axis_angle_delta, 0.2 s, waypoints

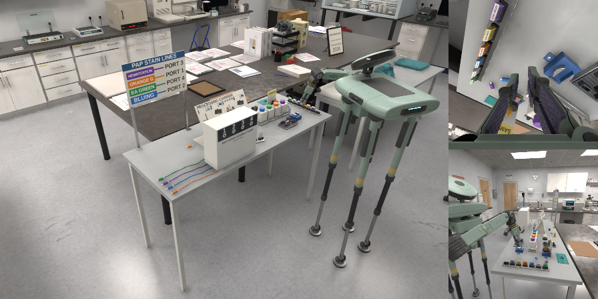R 558 163 1008, 29 15 -95, -82 54 -17, 16. Base. Camera -1353 1406 2023, 79 -26 -55, -31 -95 -1

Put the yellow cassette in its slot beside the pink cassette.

position: -0.1 0.0 0.1; rotation: -0.52 0.25 0.81 0.4; gripper: 1.5
base: 7.1 -0.8 -6.3
